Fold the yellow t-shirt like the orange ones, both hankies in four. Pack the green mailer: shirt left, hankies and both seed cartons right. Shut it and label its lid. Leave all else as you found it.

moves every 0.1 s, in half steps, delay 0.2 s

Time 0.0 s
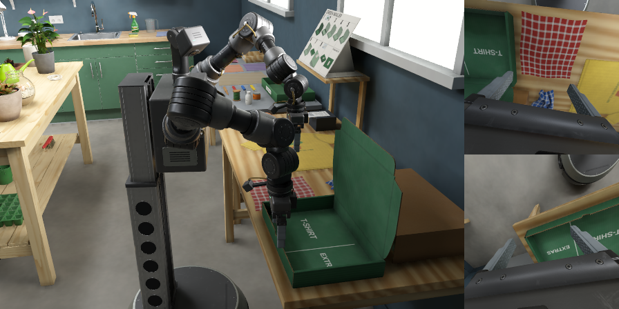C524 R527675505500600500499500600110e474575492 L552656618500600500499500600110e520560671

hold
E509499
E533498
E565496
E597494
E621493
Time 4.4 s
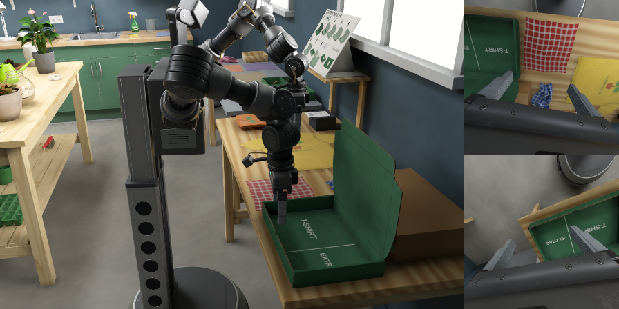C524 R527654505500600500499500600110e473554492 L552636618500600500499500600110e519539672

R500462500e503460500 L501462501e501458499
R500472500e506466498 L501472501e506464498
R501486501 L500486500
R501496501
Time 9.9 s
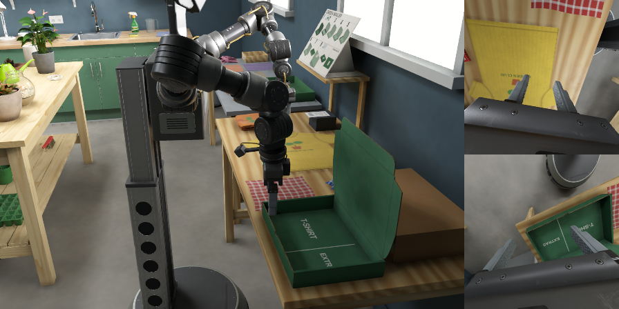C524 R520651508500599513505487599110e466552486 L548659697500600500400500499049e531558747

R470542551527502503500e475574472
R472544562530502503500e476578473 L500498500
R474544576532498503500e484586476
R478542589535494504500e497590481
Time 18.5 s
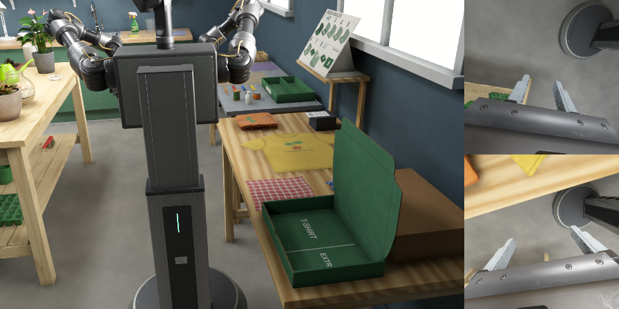C524 R470659743500600501511501401110e516549750 L367659744500600501511501401049e319558724

L499504508 B557500500
B560500500
B558500500
B554500500
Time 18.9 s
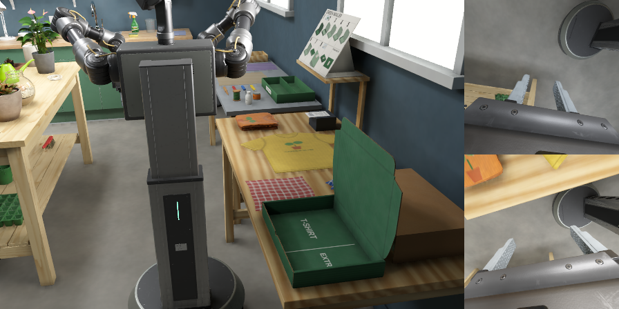C524 R467659769500600500511500401110e514549774 L364659771500600500511500401049e316558748

B547500500
B536500500
B523500500
hold
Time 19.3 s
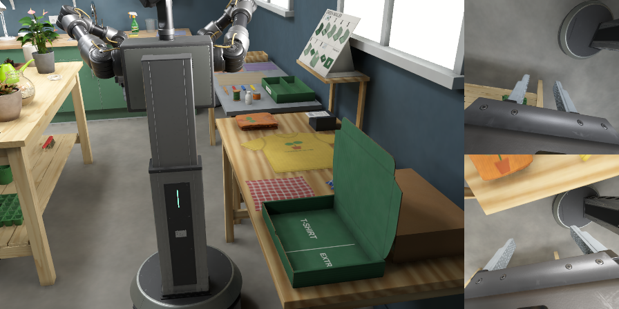C524 R465660790500600500511500401110e511549795 L361660792500600500511500401049e314558769

B501500497
B499500491
B500500483
B500500475
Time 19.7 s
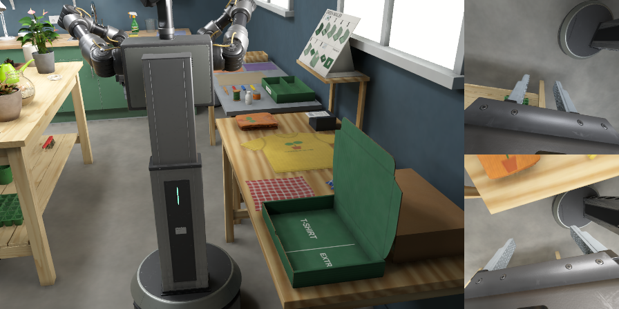C524 R466659791500600500510500401110e512549796 L362659793500600500510500400049e315558772

B500500469
B500500463
R503498495500502500500 B500500457
L502496496 B499500451
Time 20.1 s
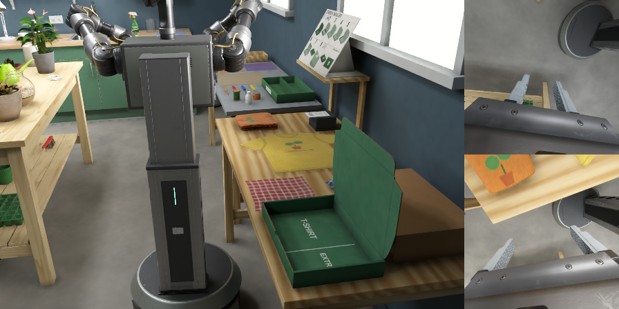C524 R475659789500600500501500400110e522549789 L372660800500600500501500400049e323558783

L503498500 B499500447
B500500441
B501500436
B500500431
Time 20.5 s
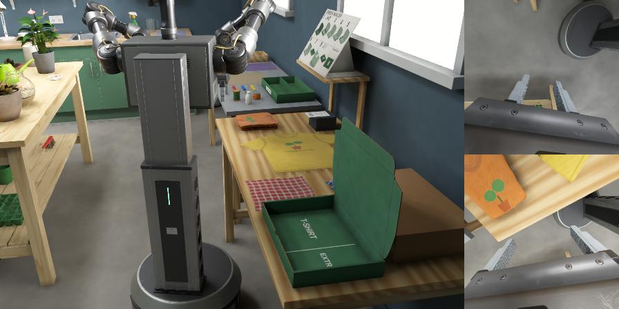C524 R490659779500600500484500401110e536549773 L391659808500600500484500401049e339558799

R503500500 B500500429
B500500425
L501500498 B500500422
B500500420
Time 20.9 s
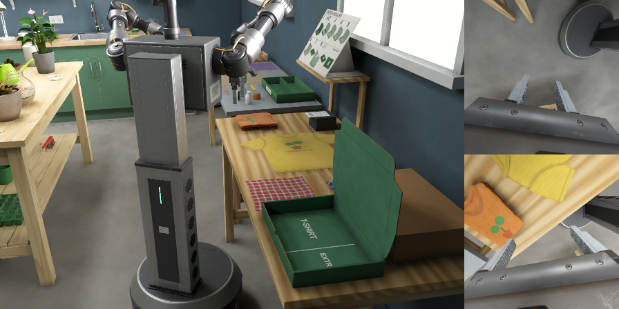C524 R509659765500600500463500407110e552549748 L418659815500600500463500407049e366558817

B500500418
B500500417
L501498498 B500500417
B500500417
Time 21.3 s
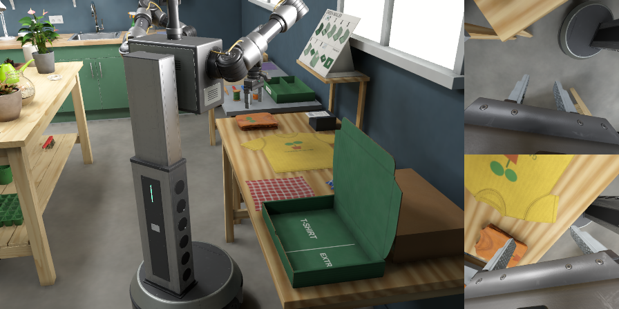C524 R525659744500600500441500420110e563549716 L450659815500600500441500419049e400558830

B500500418
B500500419
B500500421
B500500424
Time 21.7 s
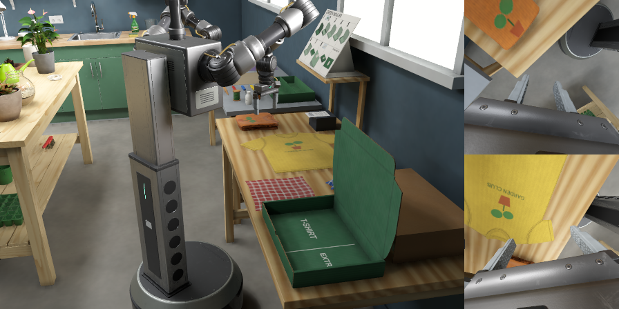C524 R536659719500600500422500437110e565549683 L481659806500600500423500437049e436558834

B500500426
B500500430
B500500434
B500500440
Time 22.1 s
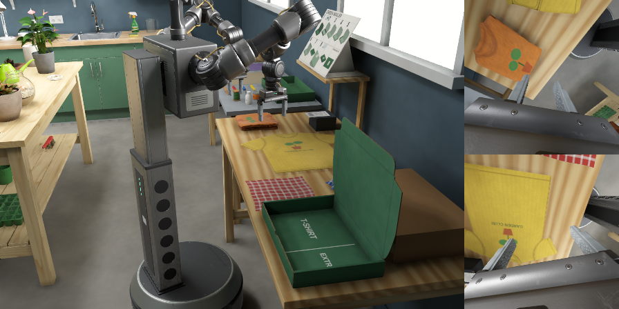C524 R539659695500600500410500457110e560549653 L506659792500600500410500456049e469558830

L498500501 B500500444
B500500448
R498500501 L498500501 B500500454
B500500460
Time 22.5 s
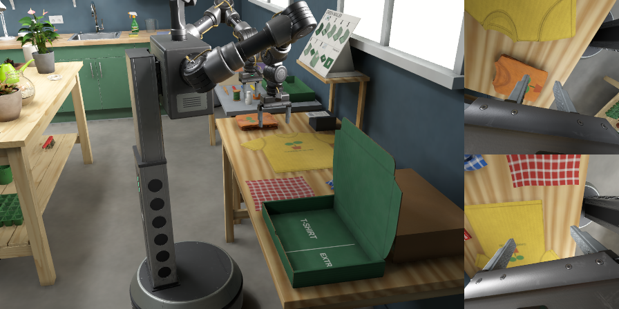C524 R539659676500600500404500473110e552549631 L522659778500600500404500472049e493558821

B500500467
B500500473
R499498503 L499500503 B500500480
B500500487
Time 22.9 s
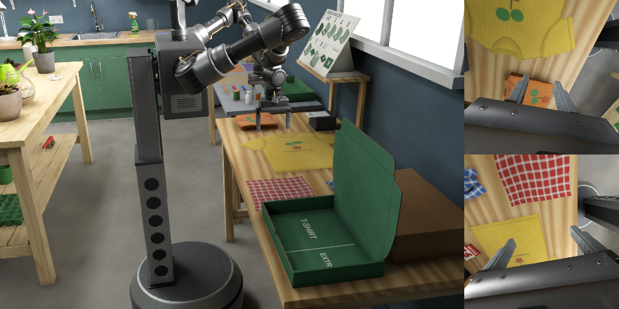C524 R536659665500600500401500483110e545549619 L531659768500600500402500483049e506558814

L498500504 B500500494
hold
L498500501
hold
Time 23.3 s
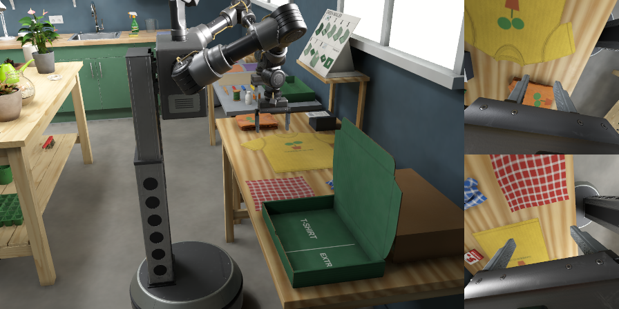C524 R536659662500600500401500486110e543549616 L533659766500600500401500485049e509558813

R500500500
hold
hold
hold
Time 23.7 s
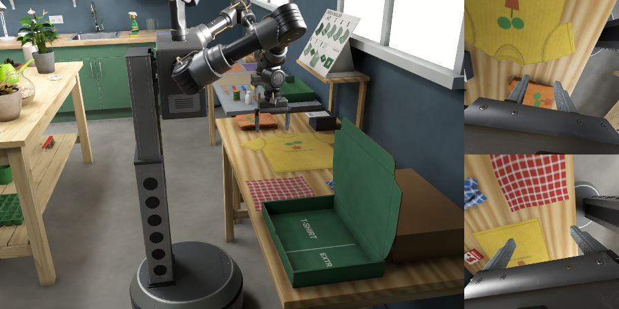C524 R536659663500600500401500486110e543549616 L533659766500600500401500485049e509558813

E496501
E478506
E448514
E414524
E387531
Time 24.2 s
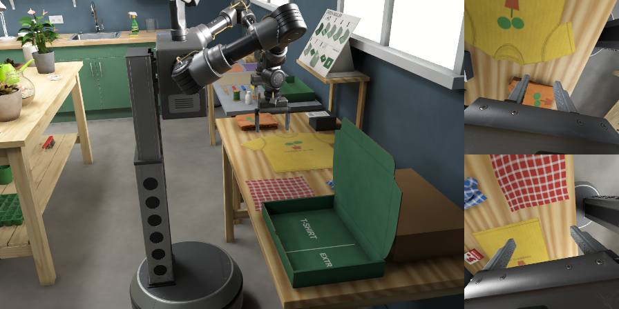C524 R536659663500600500401500486110e543549616 L533659766500600500401500485049e509558813

E374534
E378533
E398528
E431519
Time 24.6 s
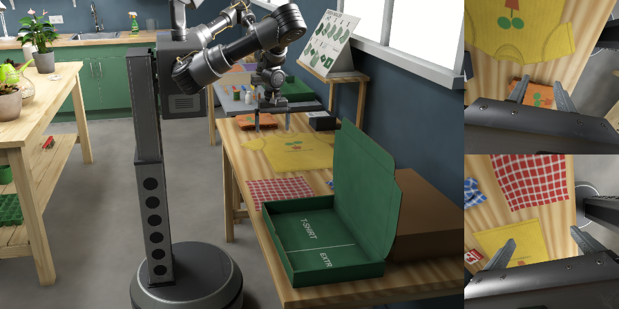C524 R536659663500600500401500486110e543549616 L533659766500600500401500485049e509558813

hold
hold
hold
hold
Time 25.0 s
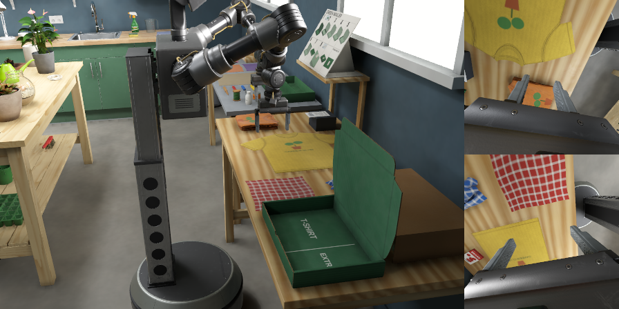C524 R536659663500600500401500486110e543549616 L533659766500600500401500485049e509558813

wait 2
R500500500500500500496
R504508503 L502508500
R510518503500500500489e512526500 L504518501
R517528507e518536501 L508528501
R525536510500500500489e524548504 L512536504e514536502
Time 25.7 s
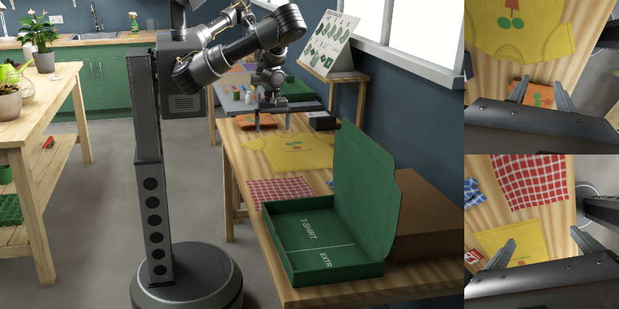C524 R536660663500600500401500486100e544551617 L533660766500600500401500485049e510559813

R530548513 L514548504
R532556517500500500490 L514556504
R534560517e525570510 L516560504
R536560518500498498489e523574506 L516560504500500500497e516554498
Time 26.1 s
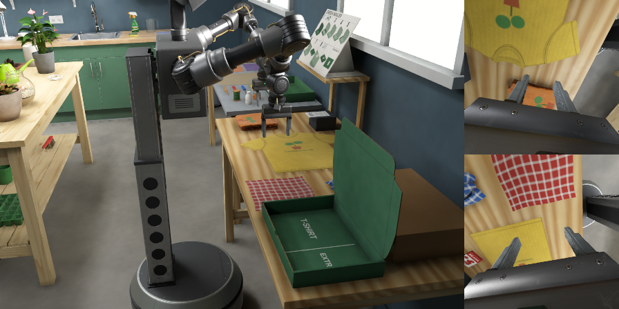C524 R541667665500600500401500486088e548558617 L535667766500600500401500485049e512565813

R536560516 L516560502e514560504
R536560516500500498489 L516558502e512570504
R534560517e513566510 L516560504e509564505
R532558515500500500493e511570506 L515558506
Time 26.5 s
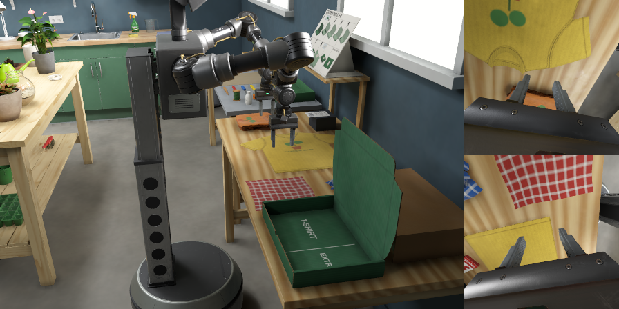C524 R549681669500600500401500485060e553575621 L539681767500600500401500485046e516580813

R530552513 L514550502
R527542510500500498496 L512542502
R519532509500500498500 L508532501
R513522508 L506522503
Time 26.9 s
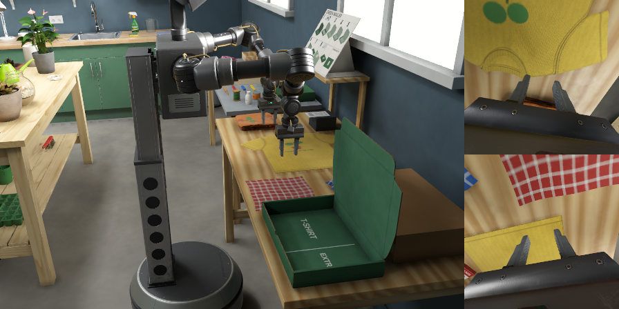C524 R556693672499600500401499485045e555587624 L542693768499600500401499485046e518589812

L502512500
hold
hold
hold
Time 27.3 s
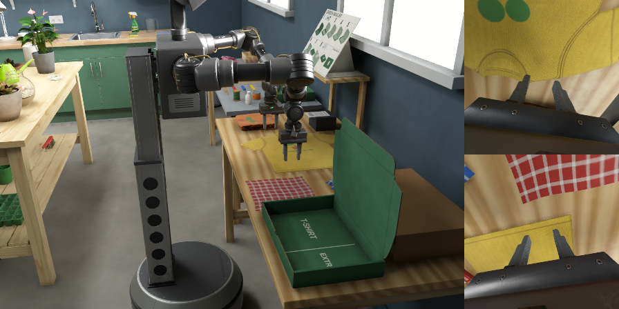C524 R558697673500600500401500485045e555589625 L543697768500600500401500485046e519591811

R500500500
R500502500 L500502502
R500506500 L500506502
R500512500 L500512500
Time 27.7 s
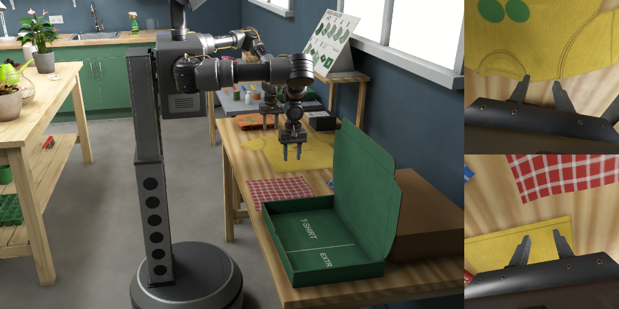C524 R558697673500600500401500485045e555589625 L543697768500600500401500485046e519591811

R500516500 L500516498
R500522500 L500522500
R500526500e501536496 L500526500
R498530500e499544492 L500530500
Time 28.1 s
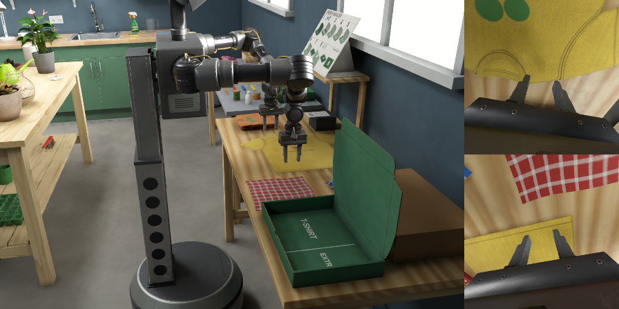C524 R558699673500600500401500485045e555591625 L543699768500600500401500485046e519593811

R500530498 L498530500
R500528498 L500526498e498532500
R500526500 L500524500e495532503
R500520502 L500520502e495526503
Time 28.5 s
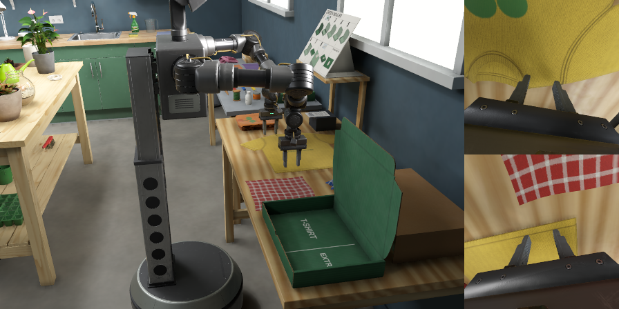C524 R558705673500600500401500485045e555599625 L543705768500600500401500485046e519599810

R498514500 L498514502
R500508500 L500508500500498500497
L500508500500498500496
L500508500500500500509
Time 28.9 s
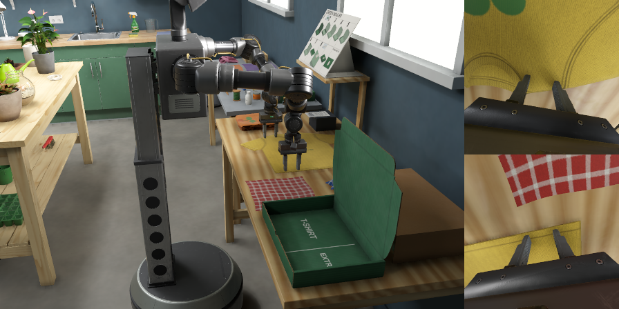C524 R558709673500600500401500485045e554601625 L543708768500600500401500485046e519602811

hold
hold
hold
hold
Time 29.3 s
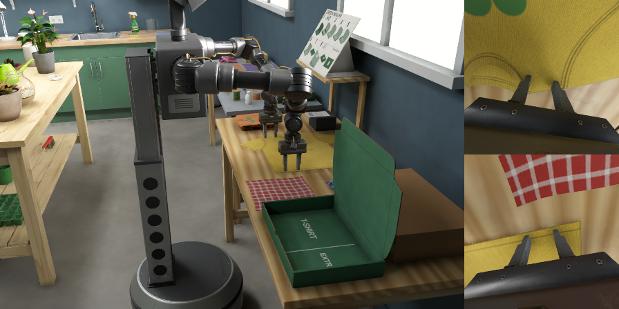C524 R558709673500600500401500485045e555601625 L543709768501600500401501485045e519602811

hold
R500506500500500500493 L500508502500500502493
R500506500500500500490 L500506502500500502490
R500504500
L498504502
R500504500 L498504502502500500500
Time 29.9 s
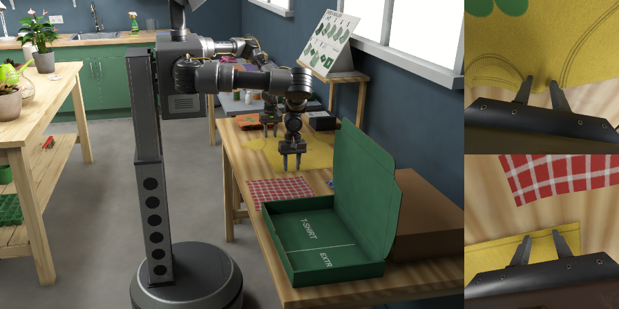C524 R558709673500600500401500485035e555601625 L543708768500600499401500485035e519602811

hold
hold
hold
R500504500500500500493 L498504502500500502493
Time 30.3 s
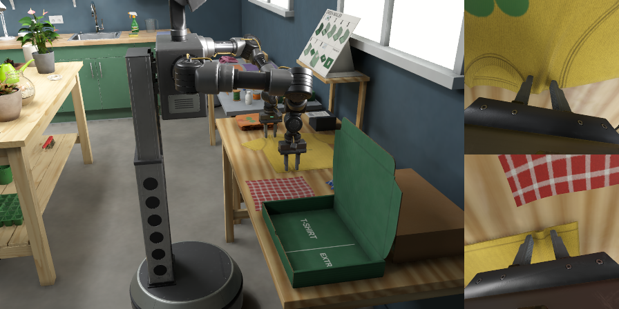C524 R558709673500600500401500485035e555601625 L543708768500600500401500485035e519602810

hold
R500504500500500502493
L500504500500500500500
R500504500500500500495 L500504500500500500496
hold
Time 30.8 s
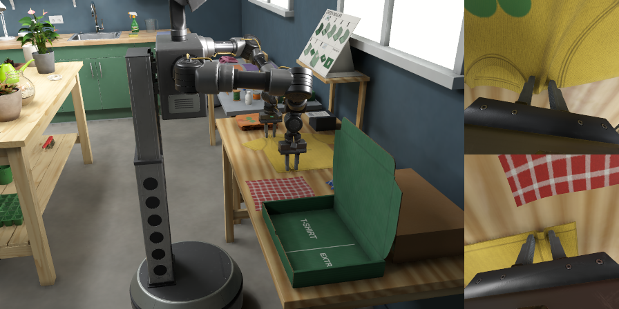C524 R558709673500600500401500485029e554601625 L543708768500600500401500485028e519602811

hold
hold
R500504500500500500495 L500504502500500500494
hold
hold
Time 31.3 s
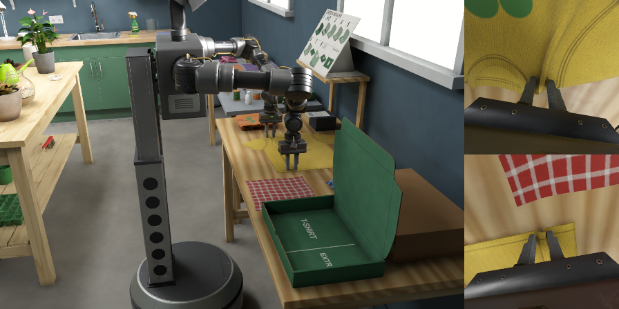C524 R558709673500600500401500485019e554601625 L543708768500600500401500485019e519602811

hold
R500504500500500502494 L498504502502500502495
hold
L500504500500500500500
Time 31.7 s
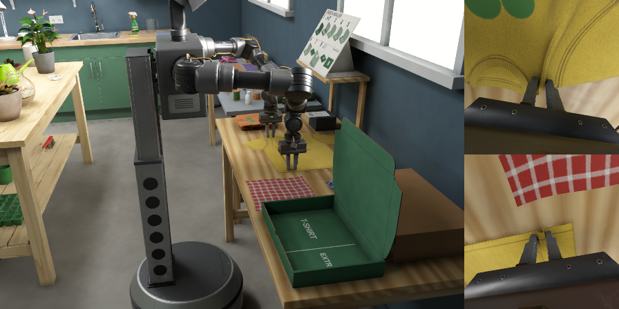C524 R558709673500600500401500485013e555601625 L543708768500600500401500485014e519602811

hold
R498504500500500500496 L500504502500500500496
hold
hold
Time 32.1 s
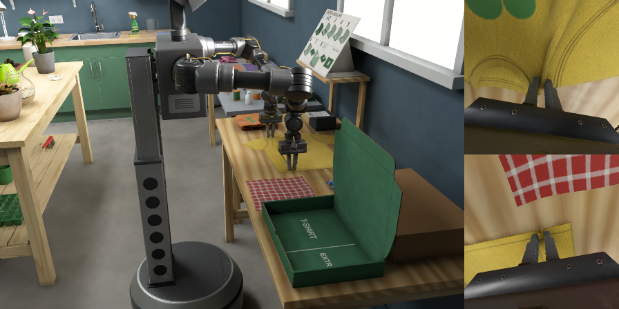C524 R558709673500600500401500485009e555601625 L543708768501600500401501485010e519602811

hold
R500504500500500500497 L498504502500500500497
hold
R498504498500500500503 L498504502500500502503
hold
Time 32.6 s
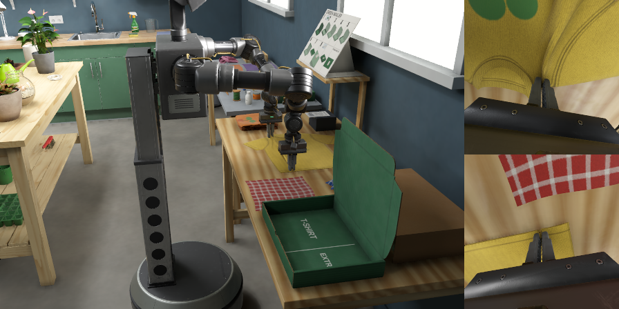C524 R558709673500600500401500485005e555601625 L543708768501600500401501485005e518602811

R500504500500500500495 L500504500502500500495
L500504500502500500500
hold
hold
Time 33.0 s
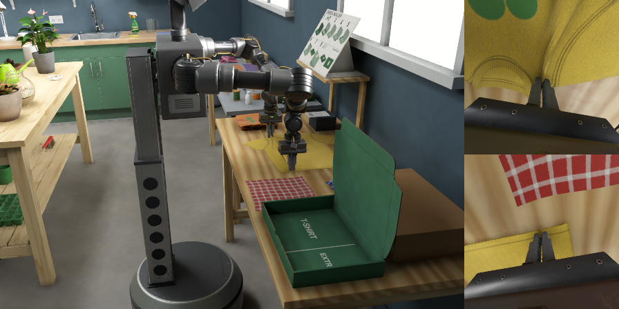C524 R558709673500600500401500485005e555601625 L543708768500600500401500485006e519602811

hold
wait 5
R498496498 L500496502
R498486498 L498486502
R498472498 L497474504
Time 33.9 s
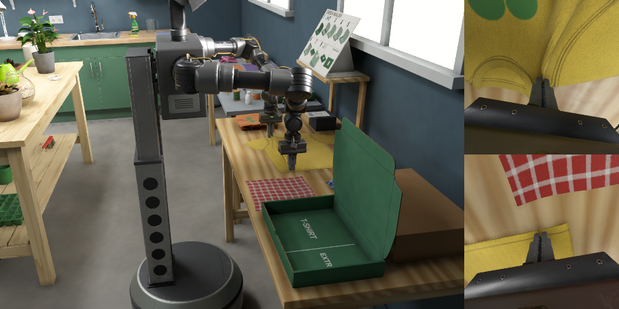C524 R558709673500600500401500485004e554601625 L543708768500600500401500485004e519602810

R498460498 L498462502
R496448497 L496448501
R494442497500500502500 L494440501
R492438497e500448490 L490438500500500502500
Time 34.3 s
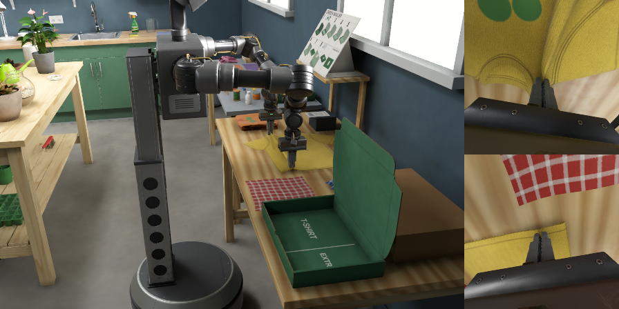C524 R558702673500600500401500485004e555596623 L543702769500600500401500485004e518597812

R488438496499500504500e497448491 L488438500499500504500
R486438496499500506500e496452489 L486440500499500506500
R484440498499500506500e495458493 L484440498499500506500
R486438498499500506500 L486438498499500506500
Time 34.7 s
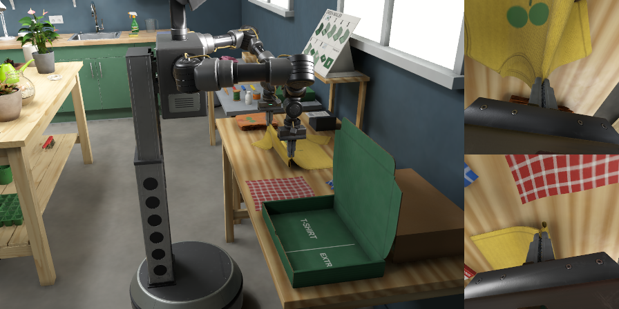C524 R556690672499600500401499484004e554586621 L541690769499600500401499485004e516588815

R484440498 L486438498501500506500
R483440495499500506500 L484440498499500506500
R484440498497500506500 L484440498499500506500
R488448498 L486448498
